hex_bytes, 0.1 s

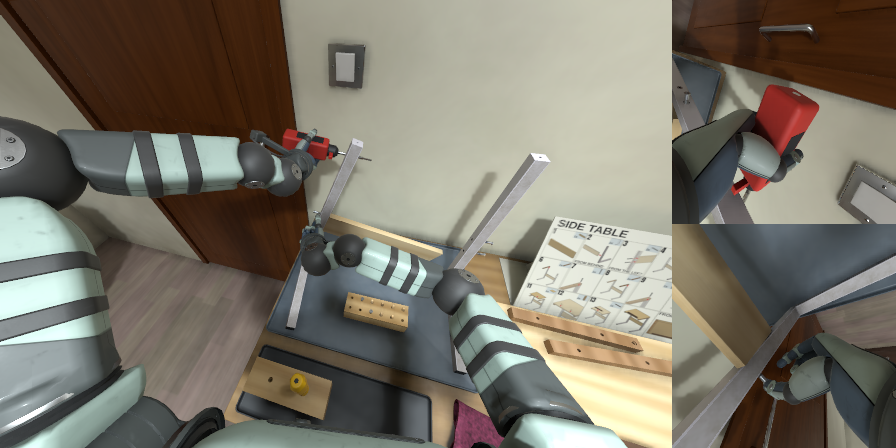R -60 487 447, 0 -8 100, -33 94 8, 13, tips 13 21 104, 13 58 105, 5 37 62, -8 34 56. L -50 270 534, 43 -35 83, 16 -88 -45, 9, tips 18 -27 101, 18 -51 104, 4 -45 101, -10 -53 101. Base. Head 6 48. Camera 699, 0 74 67, 100 0 0

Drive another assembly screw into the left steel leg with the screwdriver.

800800800800800800D4C800800800800800800800800800800800800800800800800800800FFF800800800800800800800800800800800800800800800800800
